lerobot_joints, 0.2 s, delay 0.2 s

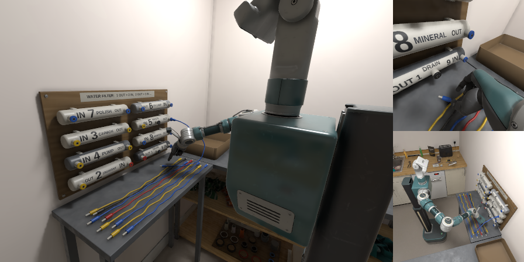R joints 81 53 -101 90 39 -55 122, 673 -273 65, 36 31 -88, 61 -80 -4, 11, tips 15 28 124, 15 66 125, 6 44 74, -10 40 66, -21 40 59. Torso joints 694. Base. Camera -34 412 505, 58 -77 -27, -79 -61 5
{"j1.pos": 80.7, "j2.pos": 53.4, "j3.pos": -100.6, "j4.pos": 89.9, "j5.pos": 38.6, "j6.pos": -54.6, "j7.pos": 122.3, "grip.pos": 12, "thumb_x.pos": 15.1, "thumb_y.pos": 28.5, "thumb_z.pos": 124.3, "index_x.pos": 15.3, "index_y.pos": 65.6, "index_z.pos": 125.4, "middle_x.pos": 6.2, "middle_y.pos": 43.6, "middle_z.pos": 74.2, "ring_x.pos": -9.8, "ring_y.pos": 40.4, "ring_z.pos": 65.7, "little_x.pos": -21.1, "little_y.pos": 39.6, "little_z.pos": 59.2, "t1.pos": 694.4, "forward.pos": 0.0, "left.pos": 0.0, "turn_left.pos": 0.0}

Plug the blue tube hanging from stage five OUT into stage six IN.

{"j1.pos": 78.1, "j2.pos": 48.1, "j3.pos": -102.6, "j4.pos": 83.5, "j5.pos": 34.6, "j6.pos": -50.9, "j7.pos": 125.7, "grip.pos": 11, "thumb_x.pos": 15.1, "thumb_y.pos": 28.6, "thumb_z.pos": 124.3, "index_x.pos": 15.2, "index_y.pos": 65.4, "index_z.pos": 125.3, "middle_x.pos": 6.1, "middle_y.pos": 43.7, "middle_z.pos": 74.3, "ring_x.pos": -9.8, "ring_y.pos": 40.4, "ring_z.pos": 65.8, "little_x.pos": -20.9, "little_y.pos": 39.6, "little_z.pos": 59.3, "t1.pos": 693.5, "forward.pos": 0.0, "left.pos": 0.0, "turn_left.pos": 0.0}
